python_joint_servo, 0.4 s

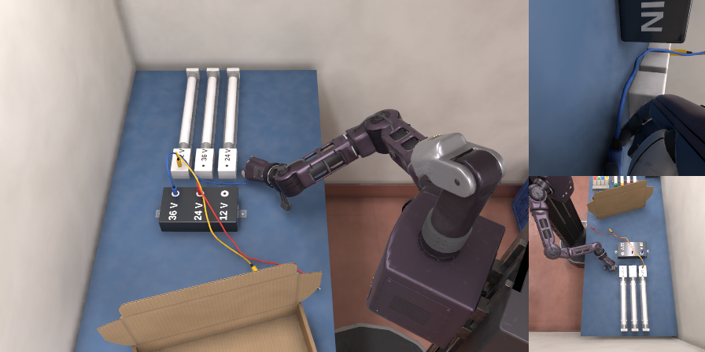R joints 51 46 -86 95 -2 -65 39, 555 -262 2, 30 -67 -68, 91 41 0, 10, tips 14 24 91, 15 56 92, 5 37 62, -8 33 56, -18 33 50. Torso joints 655. Base. Camera 74 487 1211, 31 -50 -81, -86 -51 -1
arm.servo_j([0.899, 0.807, -1.503, 1.650, -0.033, -1.137, 0.679])
arm.gripper.move(0.010)
arm.move_thumb(0.014, 0.024, 0.091)
arm.move_index(0.015, 0.056, 0.092)
arm.move_middle(0.005, 0.037, 0.062)
arm.move_ring(-0.008, 0.033, 0.056)
arm.move_little(-0.018, 0.033, 0.050)
torso.move(0.655)
base.move(0.000, 0.000, 0.000)

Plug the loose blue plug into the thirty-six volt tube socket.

arm.servo_j([0.897, 0.806, -1.503, 1.649, -0.033, -1.135, 0.680])
arm.gripper.move(0.004)
arm.move_thumb(0.015, 0.028, 0.090)
arm.move_index(0.015, 0.051, 0.092)
arm.move_middle(0.005, 0.036, 0.062)
arm.move_ring(-0.008, 0.033, 0.055)
arm.move_little(-0.018, 0.033, 0.049)
